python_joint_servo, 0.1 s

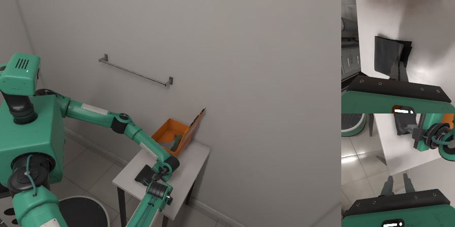R joints 82 70 -91 117 80 -59 -83, 558 -309 160, 33 28 -90, 68 59 43, 30. L joints 71 -13 -90 46 -102 106 -79, 578 -97 29, -28 33 -90, 58 -68 -44, 3. Torso joints 654. Base. Camera 319 -752 1063, 34 72 -61, 93 -35 10
right.servo_j([1.429, 1.230, -1.582, 2.045, 1.399, -1.023, -1.443])
right.gripper.move(0.030)
left.servo_j([1.235, -0.223, -1.566, 0.804, -1.788, 1.843, -1.382])
left.gripper.move(0.003)
torso.move(0.654)
base.move(0.000, 0.000, 0.000)

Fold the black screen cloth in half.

left.servo_j([1.235, -0.219, -1.565, 0.810, -1.788, 1.841, -1.379])
left.gripper.move(0.004)
